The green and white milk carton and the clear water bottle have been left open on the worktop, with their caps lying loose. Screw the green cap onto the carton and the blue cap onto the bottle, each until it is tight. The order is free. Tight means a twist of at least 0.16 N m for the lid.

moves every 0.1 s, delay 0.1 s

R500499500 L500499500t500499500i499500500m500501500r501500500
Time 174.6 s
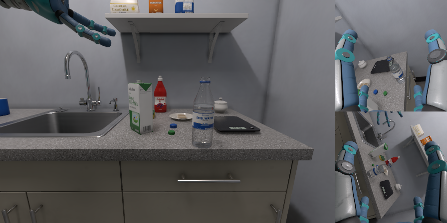C512 R556473257441507580576473559126t500427623i572500623m500572623r428500623e599533182 L470467331596510525527464411126t500573623i573500623m500427623r427500623e360480278

L504501504500502499500t500491500i491500500m500509500r509500500
Re500499500 L510505510501504498500t500488500i488500500m500512500r512500500e506515523
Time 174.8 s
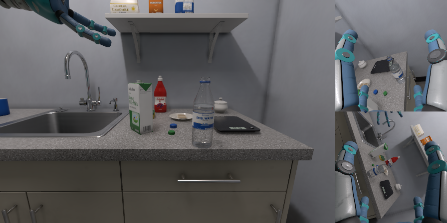C512 R556473257441507580576473559126t500427623i572500623m500572623r428500623e599533182 L470467331597510524526464411126t500572623i572500623m500428623r428500623e360480278

L517510519501506497500t500489500i489500500m500511500r511500500e513526538
L524514527501509496500t500492500i489500500m500511500r511500500e520530549
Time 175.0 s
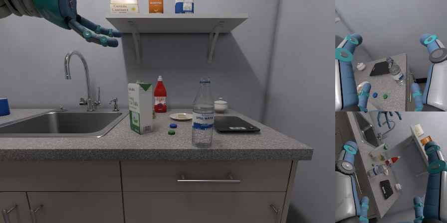C512 R556473257441507580576473559126t500427623i572500623m500572623r428500623e599533182 L473469334598508521522464409113t500563623i563500624m500437624r437500624e362483283

L530516533500510496500t500494500i489500500m500511500r511500500e525526553
L533517537499509497500t500495500i489500500m500511500r511500500e530519552
